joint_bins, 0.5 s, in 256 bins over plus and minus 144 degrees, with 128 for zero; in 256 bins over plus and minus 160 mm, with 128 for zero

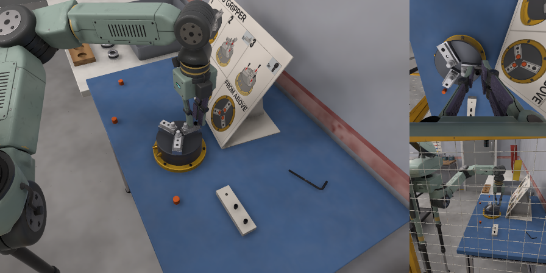R joints -74 112 75 109 64 97 -134, 647 109 103, 0 0 -100, 100 9 0, 15. Torso joints 592. Camera 419 -334 601, 33 57 -75, 88 -47 4

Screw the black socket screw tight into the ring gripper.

128 128 128 128 128 128 127 32 128
